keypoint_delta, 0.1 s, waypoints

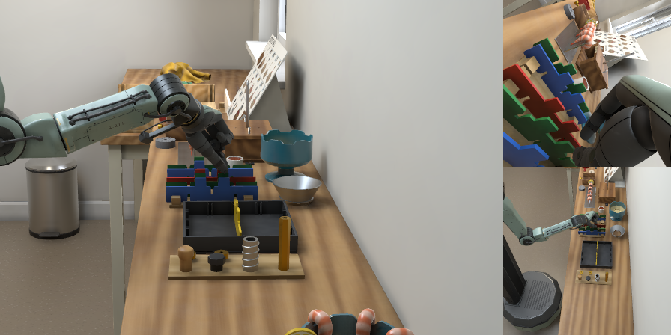R -57 503 1823, 52 84 14, 0 -16 99, 3, tips 19 40 148, 21 72 150, 8 52 89, -14 48 79. Camera 591, 0 27 96, 100 -2 0

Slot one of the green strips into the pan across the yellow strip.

R499508500500501495500500504t500500500i500501499m500500500r500500499
